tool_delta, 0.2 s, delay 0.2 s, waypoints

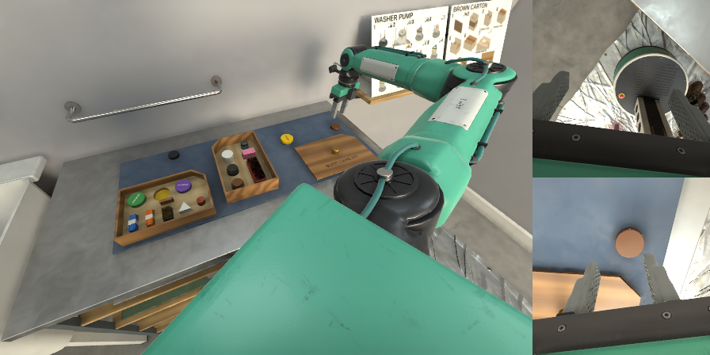R 298 474 749, 0 100 0, 80 0 60, 49. L -516 222 -57, 0 100 0, 64 0 76, 110. Base. Head -50 50. Camera 567, -1 77 64, 100 1 0

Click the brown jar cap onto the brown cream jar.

R501510499499500500500 L500500501500500500500 E503500
